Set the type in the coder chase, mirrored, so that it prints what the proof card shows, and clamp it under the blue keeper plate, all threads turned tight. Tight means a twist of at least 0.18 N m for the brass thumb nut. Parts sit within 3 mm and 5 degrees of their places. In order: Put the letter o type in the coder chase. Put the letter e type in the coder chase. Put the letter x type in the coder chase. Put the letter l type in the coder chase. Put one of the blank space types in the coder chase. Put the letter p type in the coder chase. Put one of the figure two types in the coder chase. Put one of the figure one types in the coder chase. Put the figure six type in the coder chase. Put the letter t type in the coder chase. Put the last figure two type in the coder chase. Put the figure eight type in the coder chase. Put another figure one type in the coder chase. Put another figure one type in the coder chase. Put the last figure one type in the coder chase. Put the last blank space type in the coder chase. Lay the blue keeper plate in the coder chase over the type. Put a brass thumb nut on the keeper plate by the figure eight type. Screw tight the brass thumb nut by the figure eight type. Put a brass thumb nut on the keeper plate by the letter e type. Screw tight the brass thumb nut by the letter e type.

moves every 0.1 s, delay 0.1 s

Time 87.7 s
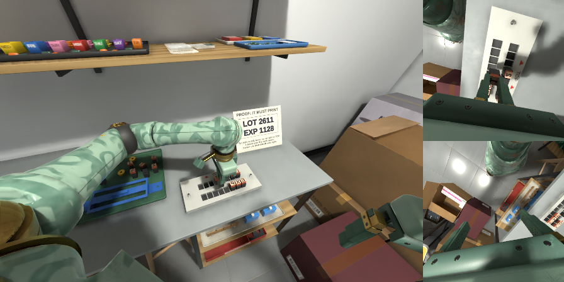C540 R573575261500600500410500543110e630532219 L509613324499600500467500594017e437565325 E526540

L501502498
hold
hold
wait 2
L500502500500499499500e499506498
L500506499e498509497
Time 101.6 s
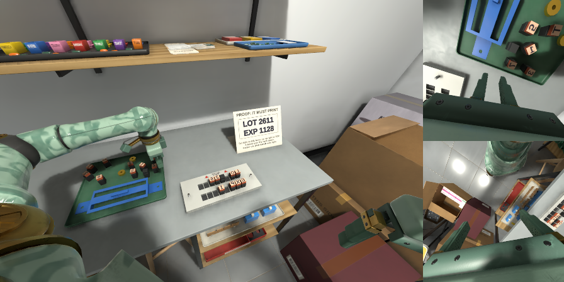C540 R573575261500600500410500543110e630532219 L445616345500600500453500588026e387556300 E526540

L444502513500496500500
L449503512500496500500
L458504510
L466506508500498501500
L474507506501498501500
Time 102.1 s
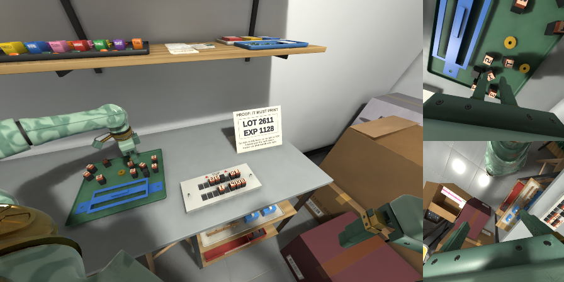C540 R573575261500600500410500543110e630532219 L415618353500600499447501585026e379546292 E526540

L483509504
L489508502500499500500
L494506501
L497504500
hold
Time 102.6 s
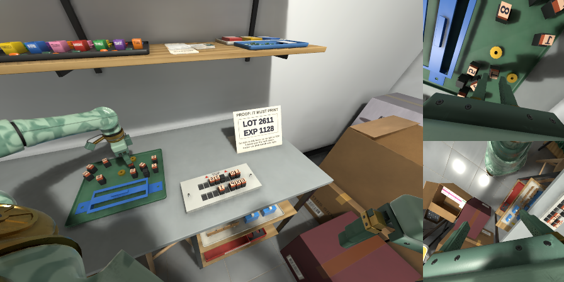C540 R573575261500600500410500543110e630532219 L406622355500600499445501584026e379546291 E526540

hold
L500499500
hold
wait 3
L500504500
L500508500
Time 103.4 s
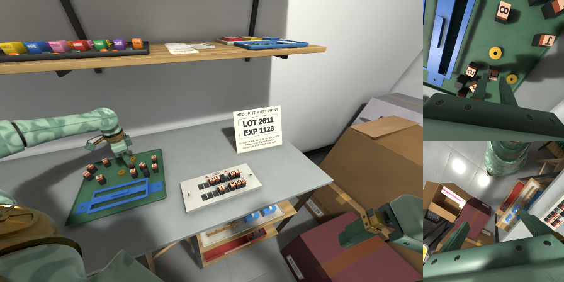C540 R573575261500600500410500543110e630532219 L406622355500600499445500584026e379546292 E526540

L500511500
L500511500
L500508500
L500505500
hold
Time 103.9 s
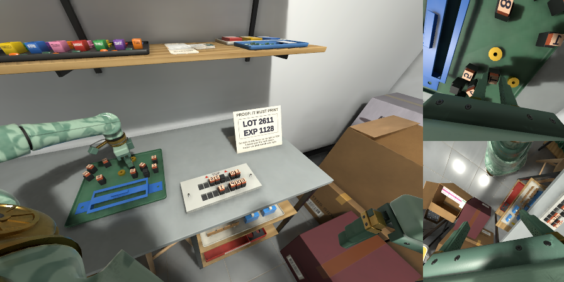C540 R573575261500600500410500543110e630532219 L406627355500600499445501584026e380548292 E526540

L500501499500499500474
hold
hold
hold
L500498500
L500492500
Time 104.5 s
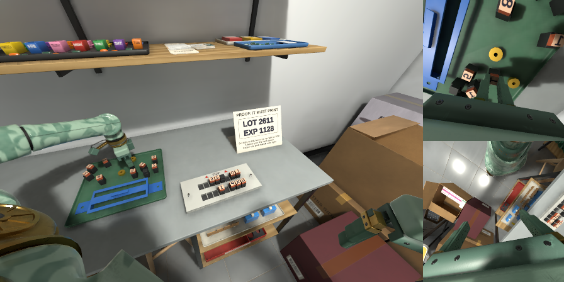C540 R573575261500600500410500543110e630532219 L406628355500600499444501583017e380549293 E526540

L500483500
L500472499
L500465499500501500500
L505472496500506500500
L511484493500511500500
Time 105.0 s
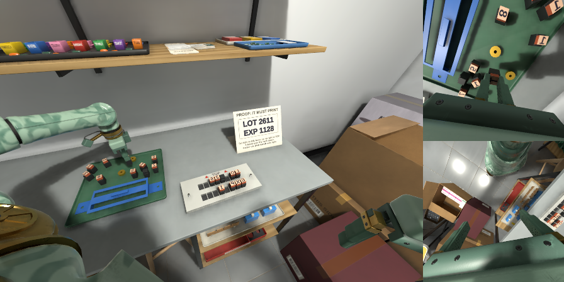C540 R573575261500600500410500543110e630532219 L406616355500600500446500584017e378544291 E526540

L519493489500518500500
L526494486500525500500
L533495483500531500500
L537495483500535500500
L540496484499537500500
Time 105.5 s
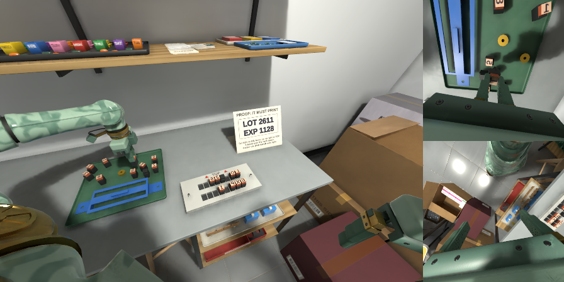C540 R573575261500600500410500543110e630532219 L419612348499600500485500599017e378543290 E526540

L541496486499537500500
L542497489500536500500
L543497490500536499500
L543497492500537499500
L542497494500537500500e523522522
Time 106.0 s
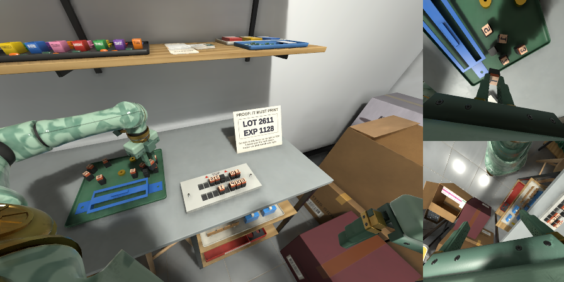C540 R573575261500600500410500543110e630532219 L441611342500600500550500587017e383552297 E526540

L543498495500537500500
L543499496500536500500
L544499497500536500500
L543499498500536500500
L543499499500537500500
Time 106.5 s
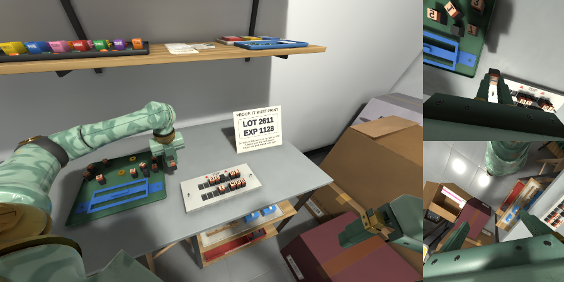C540 R573575261500600500410500543110e630532219 L463610340500600500593501536017e397563308 E526540

L543500499500537499500
L543500499500536499500
L543500499500536499500
L543501499501536500500
L544501499501537500500e544516508
